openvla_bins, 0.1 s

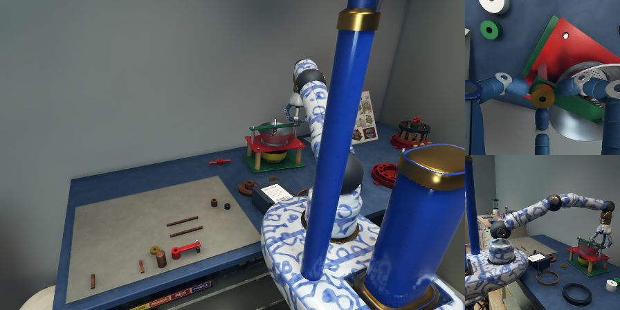R 300 -151 1337, 0 88 47, -97 11 -21, 37, tips 0 -26 132, 24 13 132, -23 13 132. Base. Camera 686, 0 -88 -47

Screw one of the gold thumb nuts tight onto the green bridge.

128 128 128 128 93 109 68 128 128 128 128 128 128 128 128 128 128 128 128
